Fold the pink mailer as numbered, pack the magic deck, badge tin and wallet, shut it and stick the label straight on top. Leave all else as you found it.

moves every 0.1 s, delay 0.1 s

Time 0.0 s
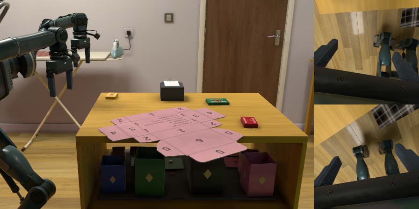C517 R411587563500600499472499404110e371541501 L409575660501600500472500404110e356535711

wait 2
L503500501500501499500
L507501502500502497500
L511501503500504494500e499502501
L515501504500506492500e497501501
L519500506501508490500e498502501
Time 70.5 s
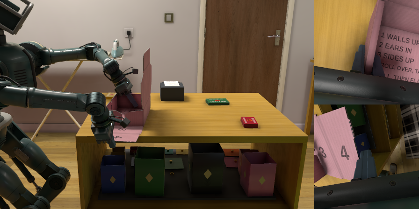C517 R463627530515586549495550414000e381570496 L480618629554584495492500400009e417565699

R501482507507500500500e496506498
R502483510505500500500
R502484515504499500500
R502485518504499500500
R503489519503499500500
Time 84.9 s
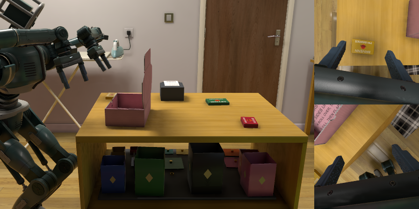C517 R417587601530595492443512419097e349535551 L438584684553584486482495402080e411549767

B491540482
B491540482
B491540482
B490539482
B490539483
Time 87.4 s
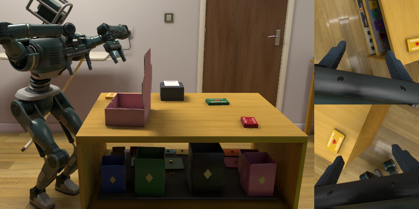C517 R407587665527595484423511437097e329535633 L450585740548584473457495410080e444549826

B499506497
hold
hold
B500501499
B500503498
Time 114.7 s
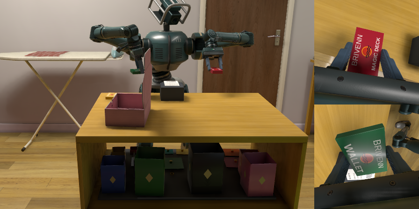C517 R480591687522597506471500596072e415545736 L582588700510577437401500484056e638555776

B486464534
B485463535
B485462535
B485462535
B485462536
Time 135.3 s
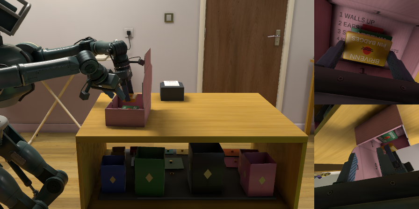C517 R467587548535571562413500550040e379557485 L475607600520598499493500400085e420557662

L502525498
L500513501499501500500
L500504501500501500512
hold
L500501500500500500500
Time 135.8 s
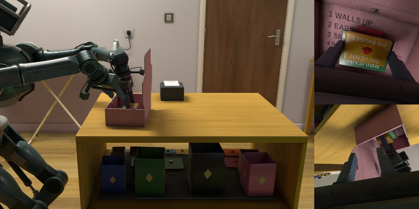C517 R467587548535570562413500550040e379557485 L475612600521598499492500400097e420561661

hold
L499496501
L498478503
L497460505500499500500
L494466508497493502500
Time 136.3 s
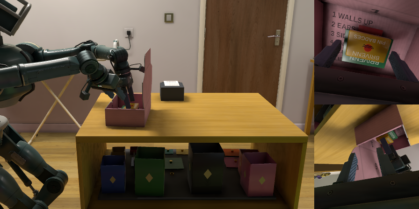C517 R467587548535570562413500550040e379557485 L474603601521598498492500400097e420556663

L491482511493487505500
L489493513492485507500
L487495515492484506500
L486496516492484506500
L486497517492484506497
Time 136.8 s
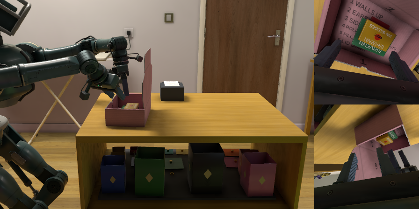C517 R467587548535570562413500550040e379557485 L468597609512599489521486403097e418555675

L487497517492484507500
L489496516492484507497
L491496516492485506497
L492496516492485506500
L494496515492484506497
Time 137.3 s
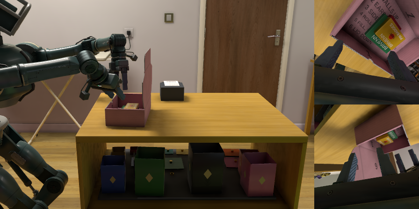C517 R467587548535570562413500550040e379557485 L462594618506597476550476417091e415558689

L497497514492484506500
L499497515492485506497
L499496515492485507500
L499495515492484507497
L500496515492484506500
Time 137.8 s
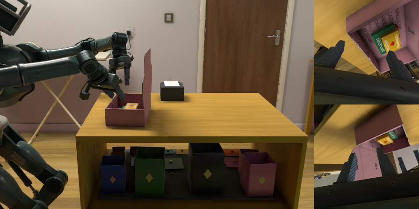C517 R467587548535570562413500550040e379557485 L461592626504593462575473440082e411561700

L500496515492484506497e489501519
L501496515492484506500
L501495514492485506497
L502496514492485506500
L505496515492484506497
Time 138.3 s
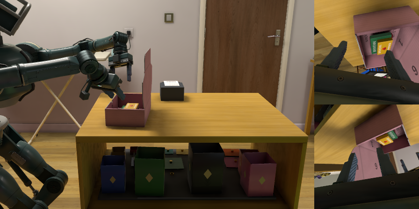C517 R467587548535570562413500550040e379557485 L462590634507586450592475470076e405563710

L507495515493484506500
L508495515492485506497
L510496515492485506500
L512496515492484506497
L513495514492484506500
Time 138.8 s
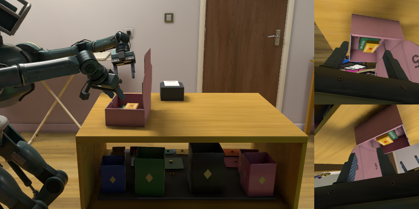C517 R467587548535570562413500550040e379557485 L467587643514578439599486506067e400565716

L514495515492484506497
L514496515492484506500
L514496515493484506497
L513496514493486505500
L508497508495491503497
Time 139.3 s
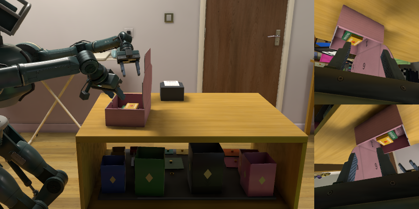C517 R467587548535570562413500550040e379557485 L474585651524571434595499532061e397566719

hold
L500500500500500500497
L500500500
L500500500500500500497
hold
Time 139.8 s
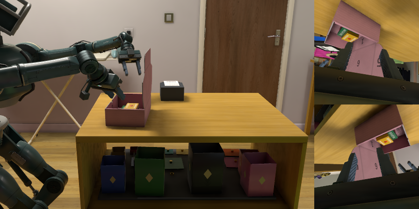C517 R467587548535571562413500550040e379557485 L475584652525570433594500535052e396567720

L500500500500500500497
hold
L500500500500500500497
hold
L500500500500500500497
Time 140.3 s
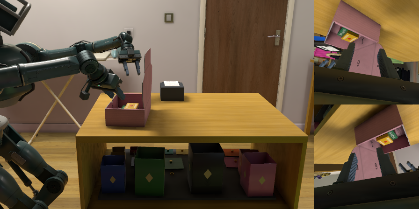C517 R467587548535570562413500550040e379557485 L475584652525570433594500535046e396567720

hold
R508497501501501499494 L508497498499499499491
R529489504505504497500 L529490493495495498500
R546483507508508496500 L546484487492492497500
R552482509510509495500 L551484485490491497500
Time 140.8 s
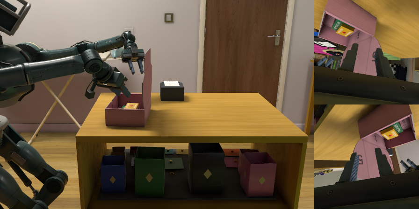C517 R478583550541565564416499555034e385557490 L486580649531565431591501541034e402566713

R544490515508508495500 L543491480491492496500e520499473
R527509528504505498500 L523509469495495497500e514504481
R511519532501504500500 L506519467500495499500e505506492
R501514520498509501500 L497514482503490501500e496498505
R495503507496515502497 L494503496504485501497
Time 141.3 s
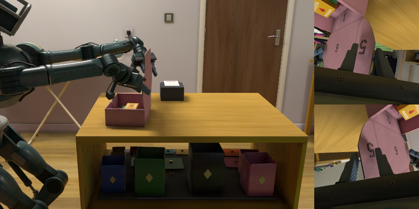C517 R491586561551560561424498565034e394557498 L497584636542560432585501553034e408567706

R493498502496517503500 L493499501504483502500
R493500502496517503495e492469504 L493500501504484503495
R494501503497517504500e494467509 L493500500504484503500
R493501504497516504496 L492500499504483503497
R493501505497516504500 L492499498503483503500
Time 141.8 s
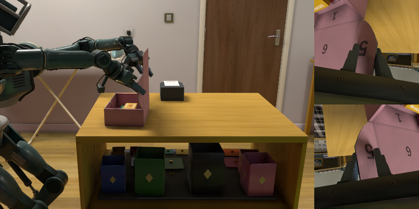C517 R488586562564567538449500586027e389541501 L493583637557567453563500577027e404558709

R493500506498517505496 L492499496503484503495
R493500508499517505500e502481518 L492499495503484504500
R493501509499517505497e505488517 L492500494502483504497
R494501508498517505500e507489519 L492499493502483504500
R495500509498517505496e508490521 L492499493502483504497
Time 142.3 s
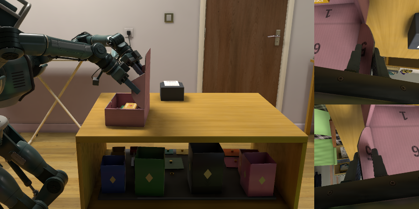C517 R484586565567574512482501598018e391531510 L488583634564573478533500594018e406551705

R496500510499517505500 L493499493502483504500e506485482
R497501510500517505497 L493500493501483504497e507486480
R497501511501517505500 L494500492501483505500
R497501511501516504497 L494500490500484504484
R498502510501512500500 L494501486500487500500
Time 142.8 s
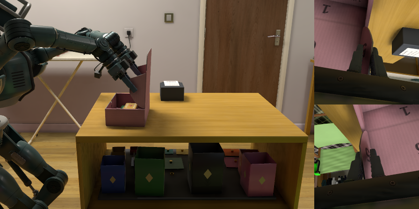C517 R482586571562578493513499599013e395526523 L485584630563578497503501600004e409545695

R496503508500509495500 L493503488500491495500
R492505504499505488500e497497500 L490506493499496488500
R488507502498501484500e497502490 L487508498498500484500
R487508501499500482500e500507487 L487510500498501483500
R489508501499500482500e503510490 L489511500498500483500
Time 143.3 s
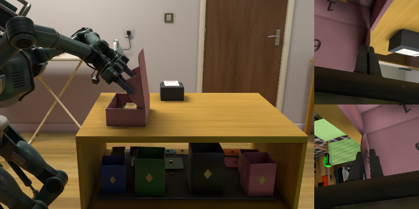C517 R477589572577562487518497598013e394526522 L480587628579561500498503600002e409546697

R490509501499500482500 L490512500498500483500
R491510501499500482500 L491512500498501483500
R493510501498500482500 L492513500498501483500e503514502
R489507502497498485513 L493511499498500486500
R478498504494493495500e495492499 L496506499498500493500
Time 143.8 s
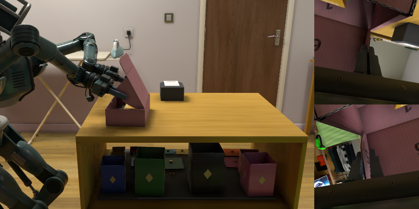C517 R472594573593534487515495599013e398532522 L475592628595532499499505600002e410553699

R471490504490490504500e484482491
R471487501488489508500e480487479 L500501501500500501500
R476489498488488509500e479493474
R482490496488488508500e479496473
R486490495488488508500e480498475
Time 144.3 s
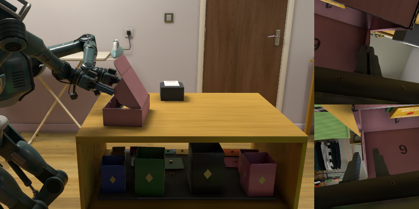C517 R458588573590543499493517598026e388526511 L475593628595531498500506600002e410554699

R488490494489488508500e480500475
R488489493489488508500e478496480
R488489493488488508500e479497483
R490487495488488508500e482499484
R493484496488488508500
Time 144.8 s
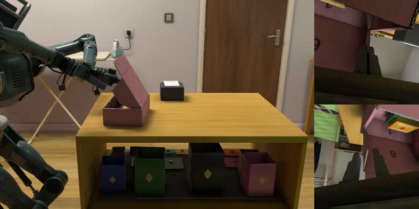C517 R451582570581557508467534588026e377525500 L475593628595531498500506600002e410554699

R495480496488488508500
R498478497488488508500
R500477497488488508500
R500476498488488508500
R500476498488488508500
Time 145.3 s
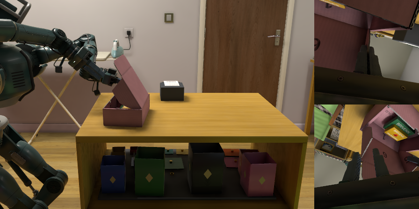C517 R450568568568572511441546567026e370521500 L475593628595531498500506600002e410554699

R500476498488488508500
R500477498488487508500
R501478499488487507500
R506480502488488507538
R517483509488488508500
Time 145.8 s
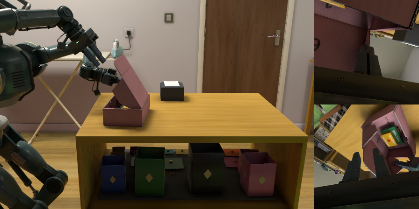C517 R451557567556583508423548543031e373518505 L475593628595531498500506600002e410554699

R527486515488488508500
R532489519488488507500e530495545
R535490520488488507500e531499550
R536491520488489507500e532505554
R531493517490490506500e527508550
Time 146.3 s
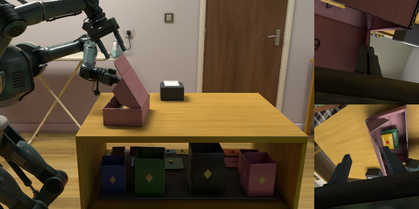C517 R468550577541591499410541513064e389517530 L475593628595531498500506600002e410554699

R517496509
R505498502499499500500
hold
hold
R507513508500501500500
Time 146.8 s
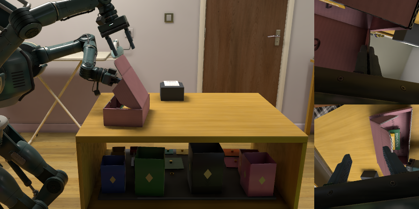C517 R472549580539592497408539507064e393519537 L475593628595531498500506600002e410553699

R511525514500501502500
R502525512500501503500
R489517505501501503500
R484513501501500506500
R487516501501500509500
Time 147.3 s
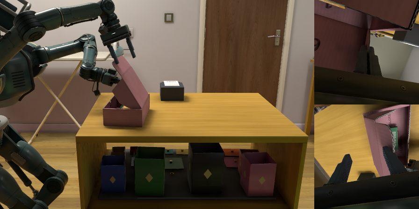C517 R470560584531595498405531509063e396522538 L475593627595530498501506600002e410554699

R491520501501500511500
R493523500500500511500
R497525499500499510500
R499526499501499510500
R500525499501500510500
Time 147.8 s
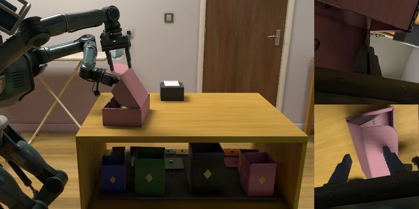C517 R467570585513599500401513509064e400528540 L475593627595530498500506600002e410554699

R500524499500500510500
R504523499500500510500
R507521499500500510500 L501500501
R507518499
R505514499
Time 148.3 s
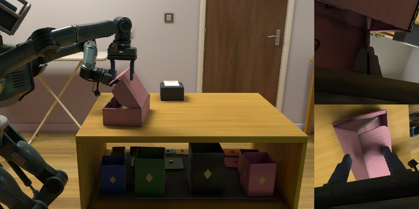C517 R468580585496600500401496509064e406537547 L475593628595531498500506600002e410554699

R503508499
hold
hold
R501502500500500499488
hold
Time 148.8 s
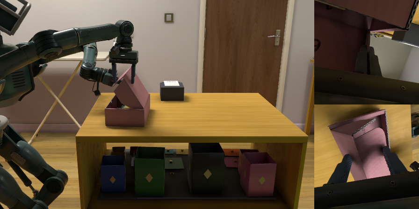C517 R469582584497600500400497509057e406537547 L475593628595531499499506600002e410554698

hold
hold
L500500500500500500522
hold
hold
